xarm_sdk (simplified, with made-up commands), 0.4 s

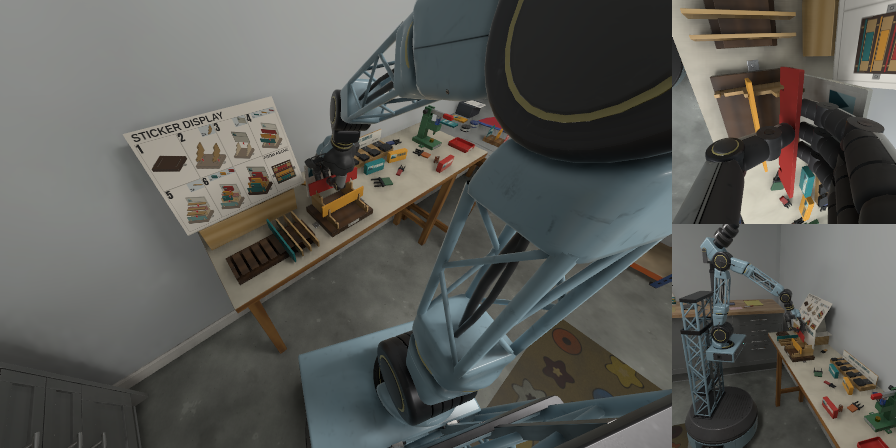R 617 36 1037, 35 10 -93, 90 24 37, 0, tips 0 1 169, 30 23 179, 0 24 179, -30 25 179. Base. Camera 15 182 1509, 65 -18 -74, -27 -96 0
arm.set_servo_cartesian([617.2, 36.3, 1037.1, 158.5, -0.3, 104.9])
arm.set_gripper_position(0)
arm.move_thumb(0.0, 0.6, 168.5)
arm.move_index(30.3, 22.9, 179.0)
arm.move_middle(0.0, 23.9, 179.1)
arm.move_ring(-30.3, 24.6, 179.1)
base.move(0.0, 0.0, 0.0)

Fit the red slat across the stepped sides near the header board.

arm.set_servo_cartesian([635.5, 20.5, 1018.2, 158.1, -0.1, 112.2])
arm.move_thumb(0.0, 5.2, 165.9)
arm.move_index(30.3, 19.6, 178.1)
arm.move_middle(0.0, 21.0, 178.3)
arm.move_ring(-30.3, 21.2, 178.3)
base.move(-0.1, 0.0, 0.0)
